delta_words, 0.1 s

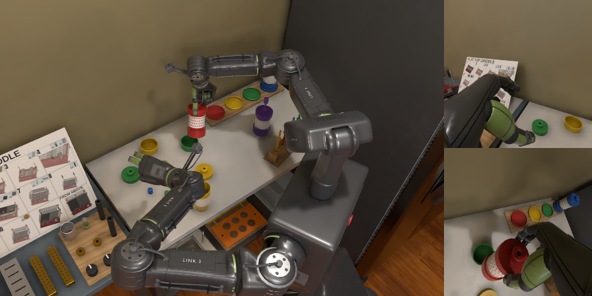R -29 1115 1164, -4 95 -30, 28 30 91, 60, tips 15 8 124, 24 85 125, 6 82 125, -10 43 56, -22 41 51. L -167 1061 858, -23 71 66, 92 37 -9, 81, tips 15 1 124, 23 -95 125, 6 -94 125, -10 -40 66, -21 -39 59. Base. Camera 2148, 4 75 66, 100 -5 0

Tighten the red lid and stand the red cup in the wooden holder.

R right 23 down 17 away 57 tipaway 6 ccw 1 close 15t502535493i497481497m501485497r500500500l501500500 L left 1 away 1 tipaway 0 open 1t500500500i500500500m500500500r500500499l500500500 B500500500
